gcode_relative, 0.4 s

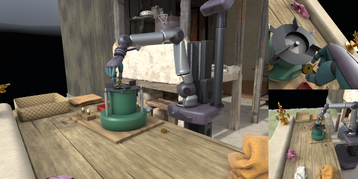R 536 -108 211, 0 -1 -100, 95 33 0, 19, tips 15 21 125, 15 67 125, 7 43 74, -9 40 66, -21 39 60. Base. Camera 1095 676 347, -64 -74 -19, -75 66 -4

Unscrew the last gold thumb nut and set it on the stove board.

G91 G1 X-24.7 Y-6.4 Z0.5 A0.0 B0.0 C0.0 S11.2
M100 (thumb) -0.2 2.0 -0.7
